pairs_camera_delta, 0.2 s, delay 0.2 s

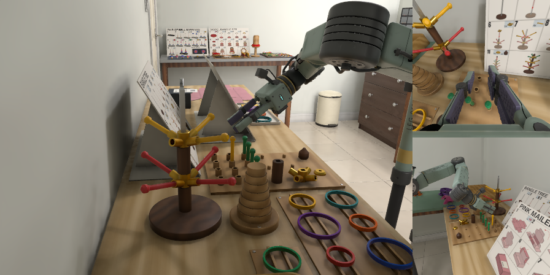R 89 -36 888, -77 63 -11, -30 -21 93, 28. Base. Camera 399, 0 -94 -34

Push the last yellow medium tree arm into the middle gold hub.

position x=+18 y=+24 z=+37 rotation rx=+4.4 ry=-4.3 rz=+6.5
